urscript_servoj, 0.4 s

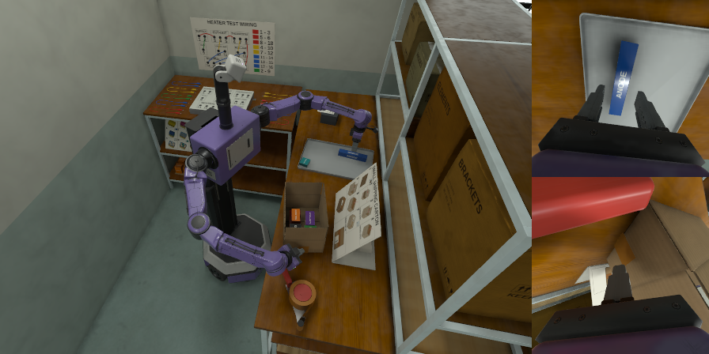R joints 71 48 105 64 -26 -81 -39, 630 -219 82, 12 80 -59, -91 32 25, 0. L joints 95 71 82 66 -54 -106 -137, 524 567 90, 0 0 -100, 24 -97 0, 54. Torso joints 788. Base. Camera 927 -859 1276, -42 56 -72, 81 59 -1
servoj([1.2357, 0.8355, 1.8338, 1.1136, -0.4485, -1.4070, -0.6770]) # right
rq_move(255) # right
servoj([1.6627, 1.2367, 1.4264, 1.1604, -0.9358, -1.8511, -2.3945]) # left
rq_move(107) # left
set_torso([0.788])
set_base([0.000, 0.000, 0.0000])

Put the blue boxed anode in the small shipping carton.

servoj([1.2358, 0.8365, 1.8340, 1.1146, -0.4482, -1.4071, -0.6768]) # right
servoj([1.5744, 1.2204, 1.3882, 1.1339, -0.9820, -1.6863, -2.4904]) # left
